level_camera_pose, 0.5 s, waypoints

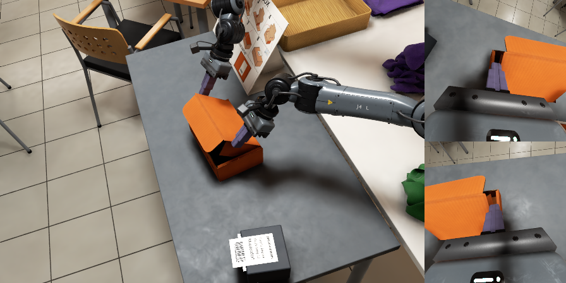R -128 900 902, -47 82 -34, -47 9 88, 0. L -30 900 688, -59 79 -19, -37 -6 93, 0. Base. Camera 1052, -9 79 61, 99 11 0
R468725475453582466453509588000 L493725422441579481463494593000 B500500500

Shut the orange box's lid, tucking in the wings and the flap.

R466728474458586470454508588000 L490728422447583484462493592000
